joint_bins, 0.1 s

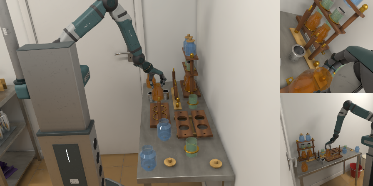R joints 62 48 115 -21 0, 319 -462 167, 1 0 -100, 46 -89 1, 44, tips 15 17 124, 24 77 125, 7 75 125. Torso joints 781. Base. Camera -1188 -505 847, 90 9 -43, 6 -99 -9

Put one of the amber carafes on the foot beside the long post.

138 129 134 121 128 78 128 128 128 128 128 128 128 128 128 128 128 128 128
